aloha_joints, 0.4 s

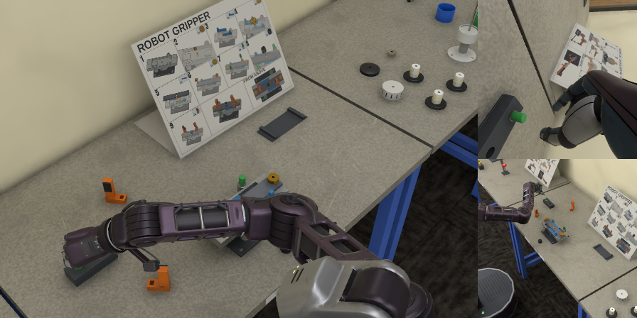R joints 68 25 -69 88 43 -50 -27, 642 -1 105, 68 -17 -71, 24 97 0, 16, tips 12 20 105, 13 59 106, 6 37 62, -9 34 55, -18 33 50. Torso joints 645. Base. Camera -63 313 1046, 49 -53 -70, -73 -68 0
[1.188, 0.442, -1.204, 1.537, 0.756, -0.877, -0.469, 0.19, 0.012, 0.020, 0.105, 0.013, 0.059, 0.106, 0.006, 0.037, 0.062, -0.009, 0.034, 0.055, -0.018, 0.033, 0.050, 0.645, 0.000, 0.000, 0.000]

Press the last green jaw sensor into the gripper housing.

[1.134, 0.412, -1.219, 1.470, 0.707, -0.804, -0.479, 0.19, 0.012, 0.020, 0.105, 0.012, 0.059, 0.106, 0.006, 0.037, 0.062, -0.009, 0.034, 0.055, -0.018, 0.033, 0.050, 0.645, 0.000, 0.000, 0.000]
